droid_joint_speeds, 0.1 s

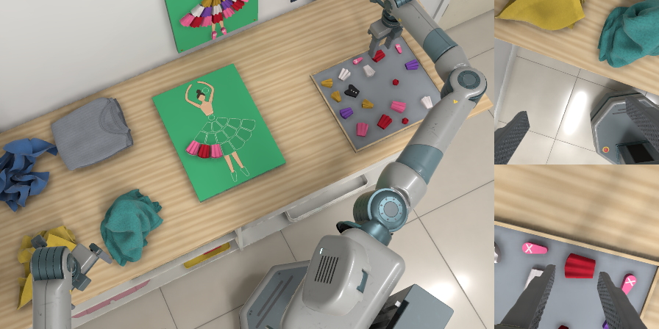R joints 107 95 -111 71 -90 86 -2, 363 -833 859, 0 1 -100, -37 -93 -1, 57. L joints 122 52 -104 102 -68 98 -130, 560 322 1104, 0 0 -100, 0 -100 0, 128. Torso joints 642. Base. Camera 118 228 2479, 21 -27 -94, -81 -59 -1

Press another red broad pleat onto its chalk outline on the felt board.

[-0.01, 0.00, 0.01, 0.00, 0.00, 0.00, 0.00, 0.56, 0.00, 0.00, 0.00, 0.00, 0.00, 0.00, 0.00, 0.00, 0.000, 0.000, 0.000, 0.00]
